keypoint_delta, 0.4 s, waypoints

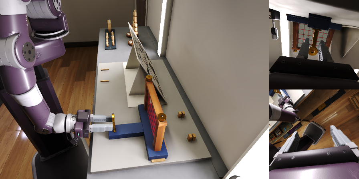R -467 283 221, 43 90 7, -27 21 -94, 94. L -94 511 405, 98 16 13, -13 -1 99, 30. Base. Camera 602, 0 64 77, 100 -1 0

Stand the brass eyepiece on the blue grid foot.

R499500500501500500501500500 L472469497498502515502502483 B500500500
